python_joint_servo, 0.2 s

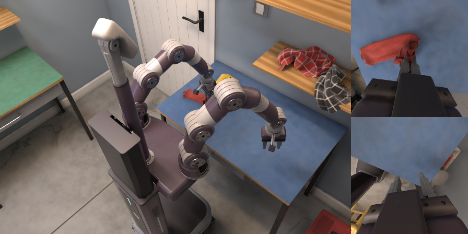R joints 31 10 20 111 8 33 -77, 378 -362 952, 14 1 -99, 63 -78 8, 50. L joints -12 36 19 92 -9 26 6, 503 113 845, 13 4 -99, -23 -97 -7, 8. Torso joints 661. Base. Camera -384 -659 2066, 41 51 -76, 70 -71 -9
right.servo_j([0.547, 0.173, 0.347, 1.937, 0.143, 0.573, -1.347])
right.gripper.move(0.050)
left.servo_j([-0.203, 0.629, 0.335, 1.599, -0.157, 0.459, 0.105])
left.gripper.move(0.008)
torso.move(0.661)
base.move(0.000, 0.000, 0.000)

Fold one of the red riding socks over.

left.servo_j([-0.187, 0.621, 0.336, 1.605, -0.143, 0.458, 0.104])
